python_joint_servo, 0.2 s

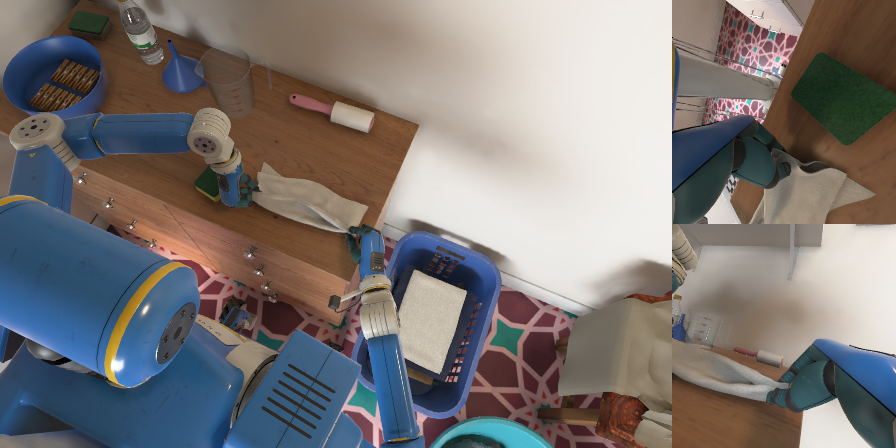R joints -17 46 -16 132 21 -15 45, 455 -156 831, 47 60 -65, 81 0 59, 0, tips 19 35 126, 17 50 125, 6 45 63. L joints 50 55 -52 120 89 -82 -124, 450 85 835, 46 -41 -79, 87 2 50, 0, tips 11 -48 120, 16 -58 126, 7 -46 62. Torso joints 526. Base. Camera 104 -253 1791, 34 14 -93, 41 -91 2
right.servo_j([-0.303, 0.804, -0.272, 2.303, 0.368, -0.267, 0.792])
right.gripper.move(0.000)
right.move_thumb(0.019, 0.035, 0.126)
right.move_index(0.017, 0.050, 0.125)
right.move_middle(0.006, 0.045, 0.063)
left.servo_j([0.875, 0.960, -0.909, 2.089, 1.559, -1.428, -2.163])
left.gripper.move(0.000)
left.move_thumb(0.011, -0.048, 0.120)
left.move_index(0.016, -0.058, 0.126)
left.move_middle(0.007, -0.046, 0.062)
torso.move(0.526)
base.move(0.000, 0.000, 0.000)

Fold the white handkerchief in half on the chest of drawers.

right.move_thumb(0.018, 0.061, 0.116)
right.move_index(0.021, 0.029, 0.115)
left.servo_j([0.897, 0.936, -0.903, 2.017, 1.650, -1.476, -2.184])
left.move_thumb(0.017, -0.056, 0.117)
left.move_index(0.019, -0.039, 0.117)
